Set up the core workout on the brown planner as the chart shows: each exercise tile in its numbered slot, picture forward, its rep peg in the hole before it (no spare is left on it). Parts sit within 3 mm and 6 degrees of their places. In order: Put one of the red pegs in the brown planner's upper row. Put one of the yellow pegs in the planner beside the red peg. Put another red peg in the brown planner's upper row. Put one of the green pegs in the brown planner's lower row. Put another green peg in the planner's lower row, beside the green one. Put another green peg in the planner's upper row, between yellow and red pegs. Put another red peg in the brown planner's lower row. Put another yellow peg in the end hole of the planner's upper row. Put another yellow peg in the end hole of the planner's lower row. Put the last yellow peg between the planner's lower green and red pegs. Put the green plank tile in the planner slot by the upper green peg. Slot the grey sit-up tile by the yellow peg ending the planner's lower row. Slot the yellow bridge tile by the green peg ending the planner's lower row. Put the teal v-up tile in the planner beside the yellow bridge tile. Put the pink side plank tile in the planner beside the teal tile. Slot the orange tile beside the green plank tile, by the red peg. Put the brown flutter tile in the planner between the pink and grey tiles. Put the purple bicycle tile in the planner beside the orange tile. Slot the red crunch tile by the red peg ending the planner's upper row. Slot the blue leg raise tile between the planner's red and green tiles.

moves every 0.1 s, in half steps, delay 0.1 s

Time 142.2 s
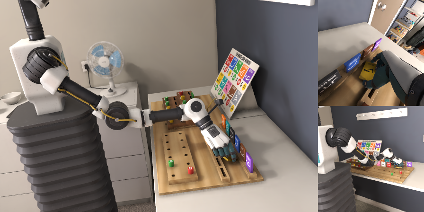C523 R549660484527596512540500408043t515507625i515587626m506544573r490540565l479539558e445613504

Rm500500497r500500497l501500498
Rt500512499m500500497l501501498
Rm500500497r500500497l500500498
R498492501m500500497r500500497l500500498
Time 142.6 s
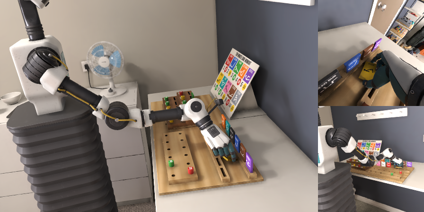C523 R549660484527596512540500408042t515508625i515586626m506544569r490540561l479540555e445613504

R498484501
R498478501t501511500m500500497r500501498l500501498
R498476501
R498476501
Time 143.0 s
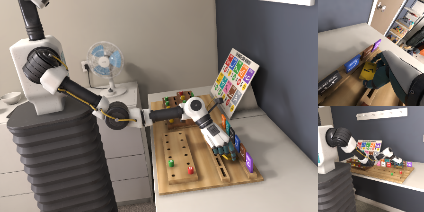C523 R549658484527596512540500408042t515508624i515586626m506544566r491540558l479540553e445613504

R498474501m500501498r499501499l500501499
R498476501
hold
Rr500501499
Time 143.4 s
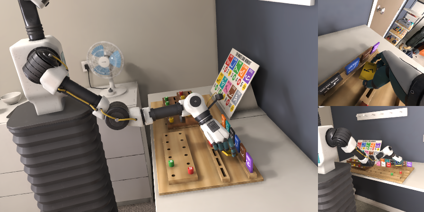C523 R549653484527596512540500408043t515508625i515586626m506545563r490541557l478541552e445613504

hold
R498494501
R498492501
R498480501
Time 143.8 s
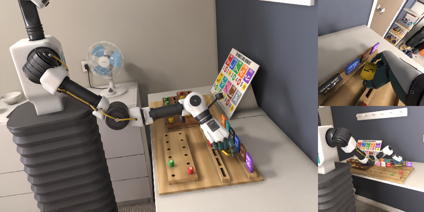C523 R549653484527596512540500408043t515508625i515586626m506545563r490542556l478541551e445613504

R497462503
R498438501
R492422500
R472426488499504496500
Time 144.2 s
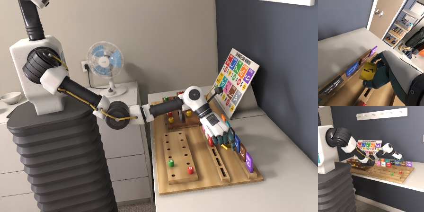C523 R549645484527596512540500408043t515508625i515586626m506545563r490542556l478541551e445612503

R447444475500510492500
R426472460501514488500
R415488455504516485500
R411498454504516485500
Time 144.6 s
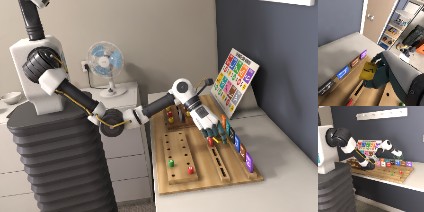C523 R539636478534593510534498406043t515508625i515586626m506545563r490542556l478541551e440618499

R413498455502516484500
R413500455502518486500
R411500454502518486500
R411498454502518484500
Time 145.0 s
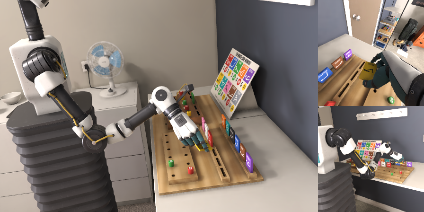C523 R522636469545589507522497402043t515508625i515586626m506545563r490542556l478541551e423628488

R413500455502516484500
R415502455502516484500
R420508459502516486500
R442530471501512490500
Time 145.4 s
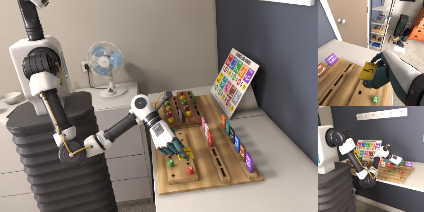C523 R504636459556583503510497401043t515508625i515586626m506545563r490542556l478541551e405631474

R467552484502506494500
R487560494
R496550499
R499538502
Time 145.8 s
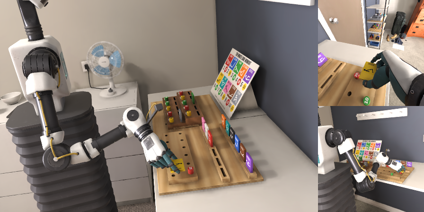C523 R498646456559581502506498400043t515508625i515586626m506545563r490542556l478541551e393631467

R501528502
R499514502
R499502502
hold
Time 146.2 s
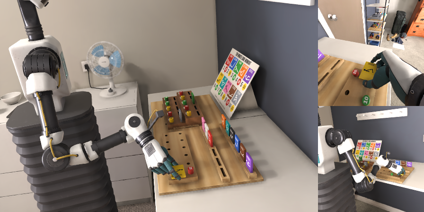C523 R498651456559581501506497400043t515508625i515586626m506545563r490542556l478541551e391632469

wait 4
R501498502
R503498503
hold
hold
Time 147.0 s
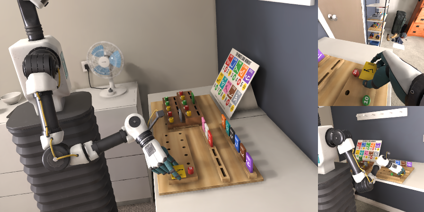C523 R499651456559581502506497400043t515508625i515586626m506545563r490542556l478541551e391632469

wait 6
R498500501502500499500
R498504499507498498500
R497506497509496496500
R497508497509496496500t502511499r500501499
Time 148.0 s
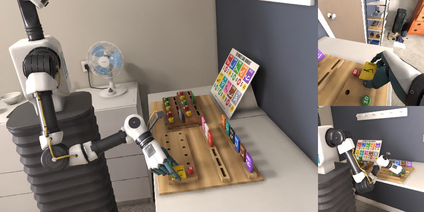C523 R498652456560580504507500400043t515508625i515586626m506545563r490542556l478541551e390632468

R498508499
R500510500502500499500
R499510502
R499508502t500508500i500491500
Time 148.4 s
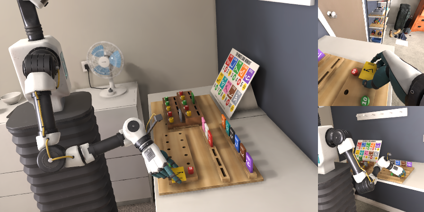C523 R498654455561579508508504400043t517508624i515586626m506545563r490543556l478541551e389630465

Rt500503500i500497500
Rt500499500i500501500
Rt500497500i500503500
Rt500495500i500505500
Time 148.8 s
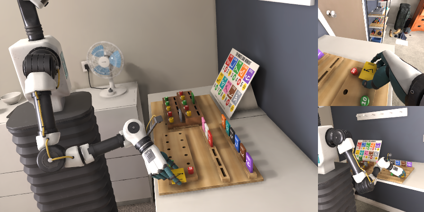C523 R498656455561579508508504400044t516507624i515587626m506545563r490543556l478541551e388630465

Rt499490500i500509500m500499505r500499504l500499502
Rt499493500i500506500m500499506r500499503l500498505
Rm500500506r500498507l500499504
Rm500500506r500499504
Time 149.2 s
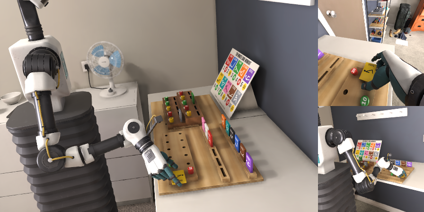C523 R498655455561579508508504400057t515498624i515596626m506544567r490542559l478540554e388630465

Rm500500505l501500502
Rm500499504r500500502
Rm500500502r500500502l500500502
R499496502r500500502l500500502
R499486504m500500501r500500502
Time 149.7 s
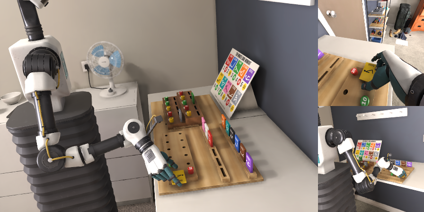C523 R498655455561579508508504400057t515498624i515595626m506543573r490541564l479540557e388630465

R499474504
R501464502l500500501
R501460502
R501456502
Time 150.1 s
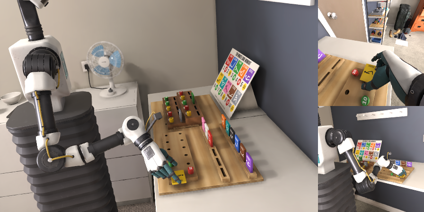C523 R498651455561579508508504400057t515498624i515595626m506543574r490541565l478540559e389630464

R499456502l501499501
R499466502
R499480502
R501490502
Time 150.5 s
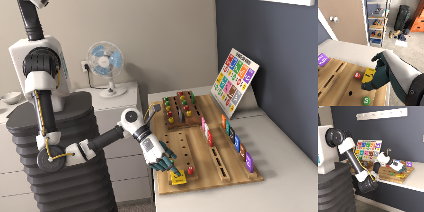C523 R498644455561579508508504400057t515498624i515595626m506543574r490540566l479539560e391628460

hold
hold
hold
R499482504t500506500i500491500
R501466504500498500500
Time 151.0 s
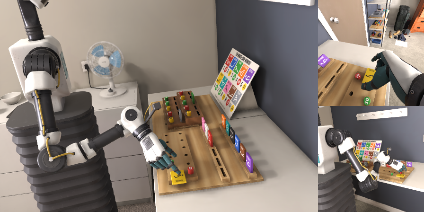C523 R498643455561579508508504400057t515498624i515595626m506543574r490540566l479539560e392628460

R507462504500492506500i500497500
R512470501500484515500t499505500i500498500
R514480502500476521500t499505500i500497500m500500499l500500499
R516488502502472523500t500503500i500498499m500501500
